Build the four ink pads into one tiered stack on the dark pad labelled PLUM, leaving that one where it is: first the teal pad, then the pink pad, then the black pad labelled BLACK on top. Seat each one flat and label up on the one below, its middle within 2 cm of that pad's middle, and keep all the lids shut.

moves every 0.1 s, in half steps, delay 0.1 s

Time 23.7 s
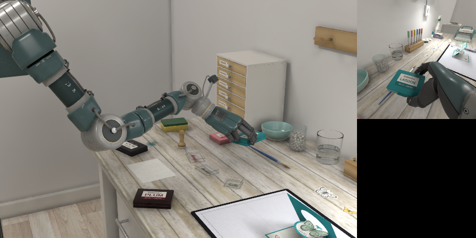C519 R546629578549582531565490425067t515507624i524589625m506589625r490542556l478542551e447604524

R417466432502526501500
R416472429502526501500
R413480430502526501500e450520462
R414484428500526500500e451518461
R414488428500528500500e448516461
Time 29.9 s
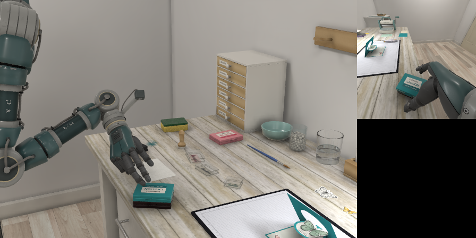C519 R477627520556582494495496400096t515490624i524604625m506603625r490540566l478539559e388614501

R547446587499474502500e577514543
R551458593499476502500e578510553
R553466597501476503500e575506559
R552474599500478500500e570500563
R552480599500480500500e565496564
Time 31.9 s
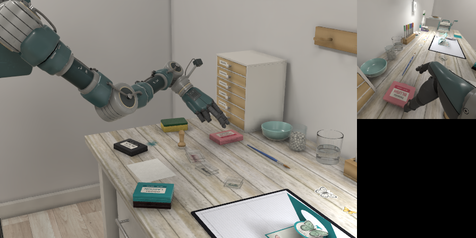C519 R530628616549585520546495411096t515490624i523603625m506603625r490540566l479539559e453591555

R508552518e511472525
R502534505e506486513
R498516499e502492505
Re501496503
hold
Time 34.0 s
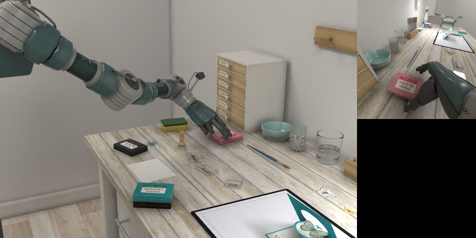C519 R532640620549584522547495412096t515490624i523603625m506603625r490540566l479539559e456584561

R497510501e501492507
R497510501e500490509
R498510499e500492509
R498510499e500492509
R497510498e501492507
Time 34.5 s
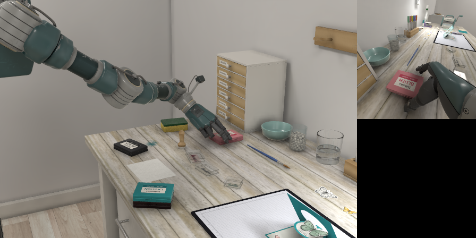C519 R532643620549584522547495412096t515490624i524603625m506603625r490540566l479539559e456582562

R497508498e501492507
R497506501e500492509
R497506501e499492511
R497508501e499492511
R498510499e499492511
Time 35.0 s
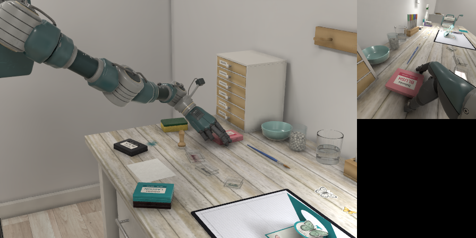C519 R532646620549584522547495412096t515490624i523603625m506604625r490540566l479539559e457581563

R498498499t499500500e498500503
hold
hold
hold
hold
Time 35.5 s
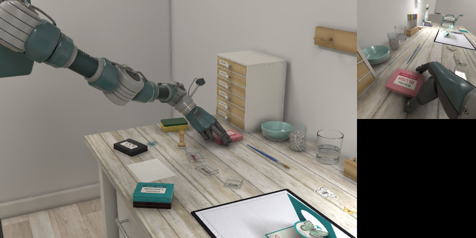C519 R532646620549584522547495412096t515490624i523603625m507604625r490540566l479539559e457581564

hold
Rt500504500i500496500m500495500
Rt500510500i500491500m500489500
Rt500513501i500489500m500487501
Rt499514501i500489500m500487501
Rt499514500i500488500m499488500
Rt499512500i500489500m499488500
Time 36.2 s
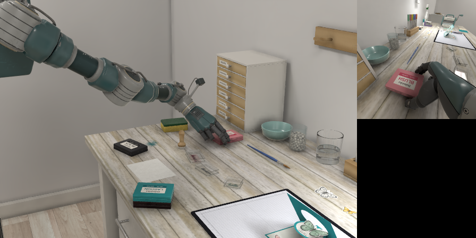C519 R532645620549584522547495412076t516501624i523591625m507592626r490540566l479539559e457581563

Rt499501500i501500500m499500500
Rt500509500i500497500m499498499r500500498l500500498
Rt500517500i499494500m499495499r500500497
Rt500519500i499491500m499493499l501500497
Rt500521499i499488500m500490499r500500497
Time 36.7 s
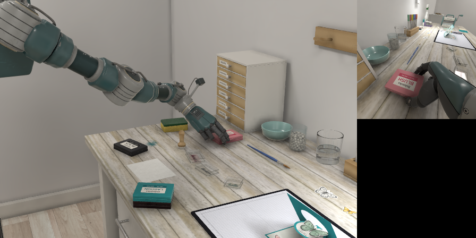C519 R532645620549584522547495412068t516505624i523588625m507588625r490540564l479539558e457581563

Rt500520499r500500497l501500498
Rr500500497l500500498
Rr500500497l500500498
hold
Rr500501497l500501498
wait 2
Rr499501498l500501498e491506504
R497494498
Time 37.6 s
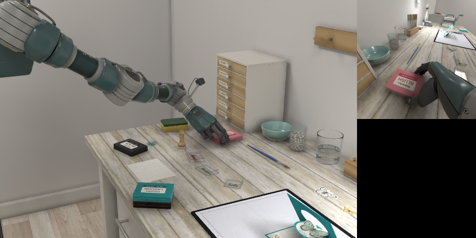C519 R532645620549584522547495412067t516506625i523588625m507587625r491541558l479540553e457581563

R495480497
R492462491500502500500r500502499l500501500
R485444478501506498500
R474434460501512498500
R462432442501520498500
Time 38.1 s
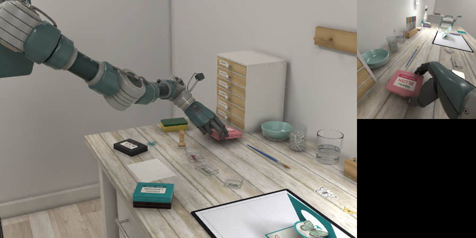C519 R531639618549584521546496411067t515506625i523587626m507587625r490543556l478542551e459583557

R454440428501524498500
R448450418499524497500
R449460416499522497500
R451468424501520498500e456556457
R453476429501518498500e402588486
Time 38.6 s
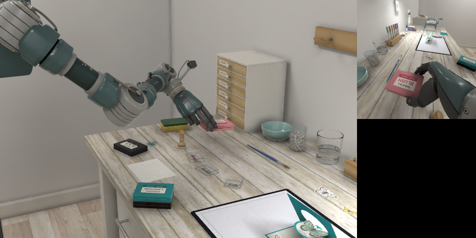C519 R521625599554583512529495404067t515506625i523587626m507587625r490543556l478542551e461589540

R449482423499518497500e370598502
R446484409499518497500e374580500
R443486401499518497500e387562489
R443488401499518497500e401546481
R442492403498516496500e415536472
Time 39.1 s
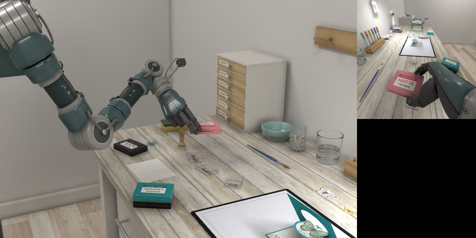C519 R509620578556583506515497401067t515506625i523587626m507587625r490543556l478542551e434609536

R443496406497514498500e422528463
R441500405498512499500e427524454
R443500406498512499500t502520499e431518447
R444504404499512497500e433514439
R444506404499510497500
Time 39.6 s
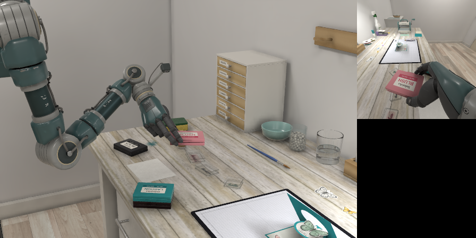C519 R495618553557582499504496400067t515506625i523587626m507587625r490543556l478542551e414616526

R444512404498510499500
R443514406498510499500
R446522409498508499500e428490425
R446528412500508500500e426482424
R455534422500508500500e430478433
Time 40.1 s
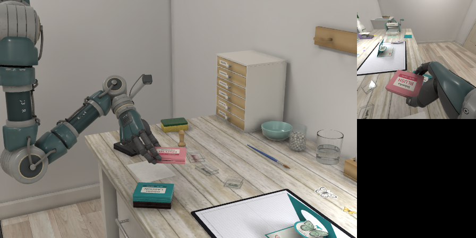C519 R481622529558582494496496400067t516506625i523587626m507587625r490543556l478542551e397616508

R463538435e437478446
R475540458498504499500e453482464
R485536478e471488479
R492524493
hold
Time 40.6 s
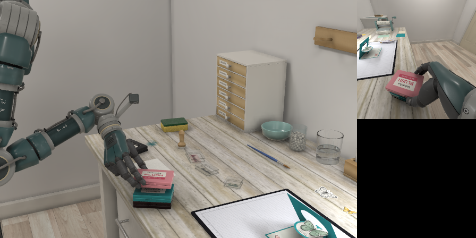C519 R473631514558581491491496400067t516506625i523587626m507587625r490543556l478542551e383612497

hold
hold
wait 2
R501500503
Rt503520499
hold
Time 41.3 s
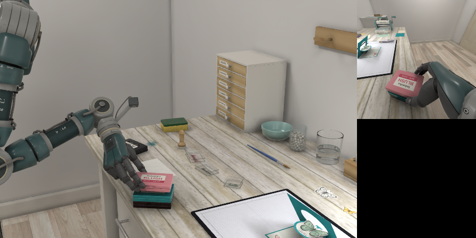C519 R473632514557581491491495401067t516506625i523587626m507587625r490543556l478542551e382611496

hold
R499500502
R500506500
R500510500
R500512500t500520499m500492500
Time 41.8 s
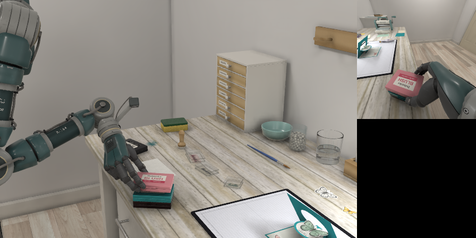C519 R473633514557581491491495401067t517505625i523587626m507587625r490543556l478542551e382612497

R499510502
R499510502
R499508502
R499508502
R497510501
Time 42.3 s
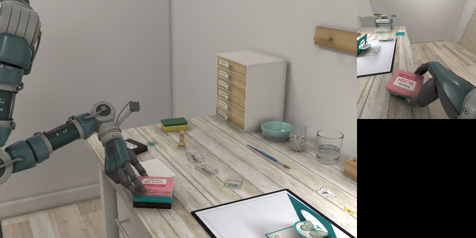C519 R473636514557581491491495401067t517506625i524587626m507587626r490543556l478542551e382611497

R499498502
hold
hold
hold
hold
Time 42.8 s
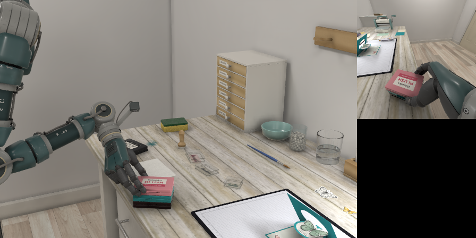C519 R473636514557581491491495401067t517506625i524587626m507587626r490543556l478542551e382611497

hold
R499502502t500516499i499491500m500493499
Rt500506500i499497500m500497500
R497502501t500499500i500501500m500501500
Rt500499500i500501500
R499498502t500499500i500502500m500502500
R500494500t500498500i500502500m500502500
Rt499495500i500505500m500506500r500499501l500500501
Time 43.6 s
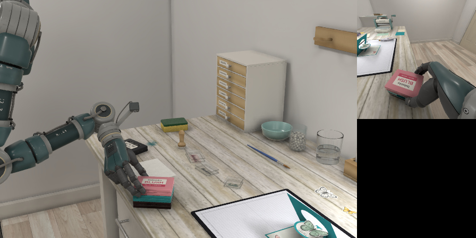C519 R473636514557581491491495401071t517503625i523590625m507589626r490543556l478542551e381611497

R499496502t499490500i500509500m500511500r500498504l501498503
Rt498491500m499510500r500499503l501497504
Ri500506500r500498506l500499504
Rr500499504l500500503
R499492502t500498499i500504499m500503499r500500504l500500503
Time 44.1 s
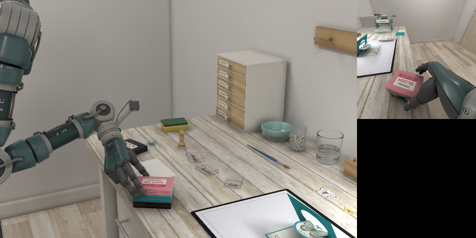C519 R473635514557581491491495401093t515492624i524601626m506601626r490541561l478540556e382611497

R497478505r500500502
R499464513500494500500i500502500r500500502l500500502
R502458522500484500500m500501500r500500502
R510460531499474502500r500500502
R519464539499466502500l501499501e512500491
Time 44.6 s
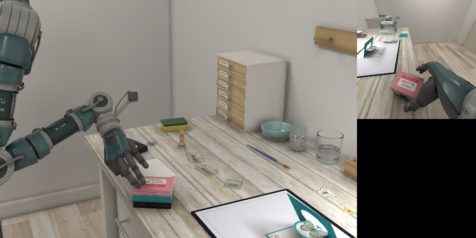C519 R473628517558581495498495400096t516490623i524604625m506604625r490541565l478540559e383612497

R528470544499462502500e512502500
R532474548500460500500e519502495
R533478551500460500500e533500486
R534482554499460502500e540500481
R532486557499460502500e541498484
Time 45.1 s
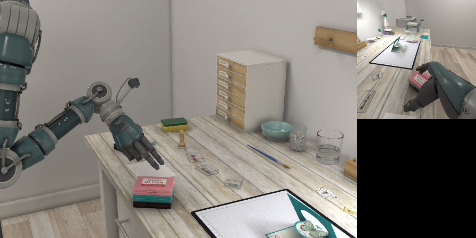C519 R481621529555582514531495405096t516490623i524604625m506604625r490541566l479539560e388612495

R530488561499460502500e542498487
R526488563499460502500e542498487
R524490564499460502500e541498489
R518492565500460500500e541496489
R515494566500460500500
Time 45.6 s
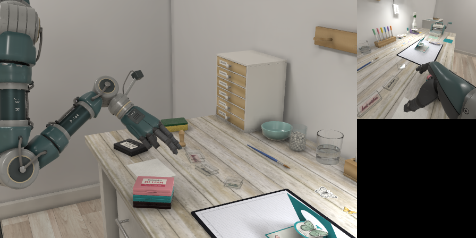C519 R488619545546583531561495421096t516490623i524604625m506604625r490541566l479539560e399612492

R509496565499460502500
R505496565499460502500
R499498566499460502500
R496498564500460500500e535490487
R491500561500460500500e534488485
